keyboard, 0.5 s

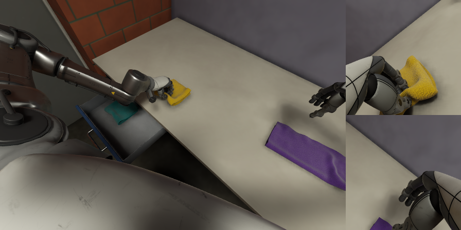R 494 414 288, -8 99 7, 55 -1 83, 46, tips 14 20 134, 25 82 135, 6 82 135, -11 82 131. L -31 580 481, 13 98 12, -71 18 -68, 6, tips 17 -41 134, 24 -63 136, 6 -64 135, -11 -59 132. Base. Head 22 58. Camera 1431, 0 85 53, 100 0 0

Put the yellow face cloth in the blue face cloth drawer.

R> x1 L> a50 s33 q1 x6
